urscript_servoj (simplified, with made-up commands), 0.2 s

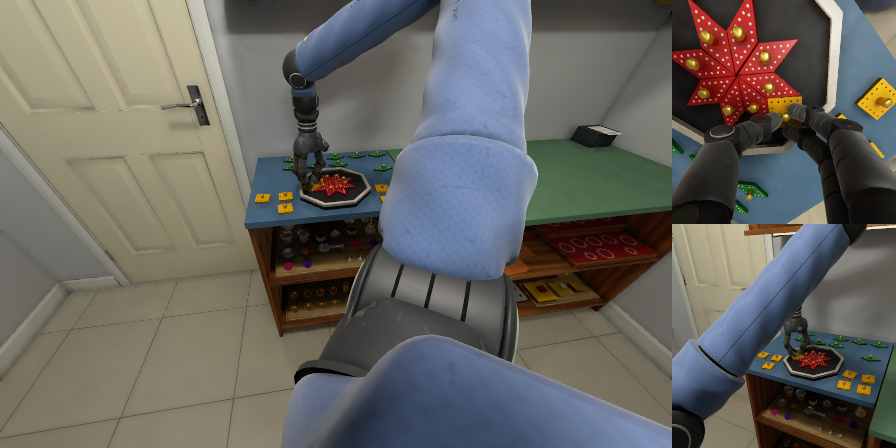R joints -4 128 -21 107 -54 28 38, 526 -758 826, 1 0 -100, 29 96 0, 4, tips 0 -15 177, 15 15 179, -15 9 177. Torso joints 444. Base. Head -64 39. Camera 91 -85 1271, 34 -69 -63, -90 -44 0
servoj([-0.0725, 2.2255, -0.3677, 1.8628, -0.9380, 0.4935, 0.6564])
rq_move(248)
set_thumb([0.000, -0.015, 0.177])
set_index([0.015, 0.015, 0.179])
set_middle([-0.015, 0.009, 0.177])
set_torso([0.444])
set_base([0.000, 0.000, 0.0000])
set_head([-1.1120, 0.6804])

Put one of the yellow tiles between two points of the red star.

servoj([-0.0637, 2.2335, -0.3674, 1.8621, -0.9439, 0.5043, 0.6537])
rq_move(241)
set_thumb([0.000, -0.017, 0.177])
set_index([0.015, 0.017, 0.179])
set_middle([-0.015, 0.013, 0.177])
set_base([0.000, 0.000, 0.0005])
